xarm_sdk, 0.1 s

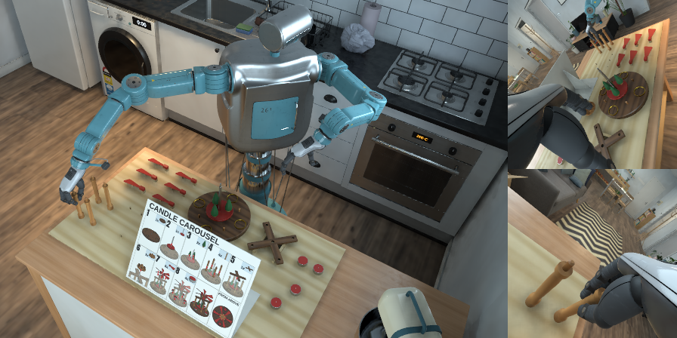R 286 -817 1008, -1 0 -100, 55 -83 0, 7, tips 15 35 124, 24 56 125, 6 57 125. L 478 -48 1181, 0 0 -100, -5 100 0, 96, tips 15 12 123, 21 -106 124, 4 -106 125. Base. Camera 1460 -623 2264, -66 27 -70, 31 95 8
right.set_servo_cartesian([286.2, -816.6, 1007.7, -179.9, 0.3, 33.5])
right.set_gripper_position(59)
right.move_thumb(15.4, 34.7, 124.2)
right.move_index(23.7, 56.0, 125.5)
right.move_middle(6.4, 56.8, 125.4)
left.set_servo_cartesian([477.9, -47.9, 1181.2, 180.0, -0.2, -177.0])
left.set_gripper_position(850)
left.move_thumb(15.2, 12.0, 123.1)
left.move_index(21.2, -105.7, 124.2)
left.move_middle(4.1, -106.2, 125.3)
base.move(0.0, 0.0, 0.0)

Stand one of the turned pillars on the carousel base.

right.set_servo_cartesian([286.2, -816.6, 1010.2, -179.9, 0.3, 33.5])
right.set_gripper_position(0)
right.move_thumb(15.9, 40.5, 122.5)
right.move_index(23.3, 53.2, 124.5)
right.move_middle(6.4, 53.6, 123.4)
